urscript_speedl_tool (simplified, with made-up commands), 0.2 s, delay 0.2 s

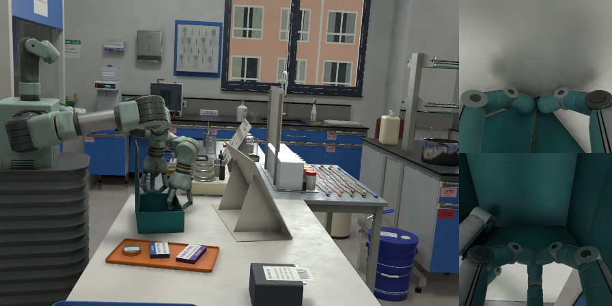R -265 465 1683, -8 99 8, -96 -10 27, 0, tips 0 -6 132, 5 3 133, -5 2 133. L -187 532 1705, -19 98 -9, 97 20 16, 9, tips 0 12 128, 10 -4 128, -14 -5 130. Base. Camera 1389, 1 17 98, 100 -5 0

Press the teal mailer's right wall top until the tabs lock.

right: speedl(in_tool([0.000, 0.000, 0.000, 0.00, 0.00, 0.00]), a=5)
right: rq_move(255)
right: set_thumb([0.000, -0.069, 0.048])
right: set_index([0.086, 0.044, 0.083])
right: set_middle([-0.090, 0.046, 0.083])
left: speedl(in_tool([-0.002, 0.002, -0.006, 0.00, 0.00, 0.00]), a=5)
left: rq_move(255)
left: set_thumb([0.000, 0.000, 0.000])
left: set_index([0.001, -0.006, 0.006])
left: set_middle([0.000, 0.000, 0.000])
set_base([0.000, 0.000, 0.00])
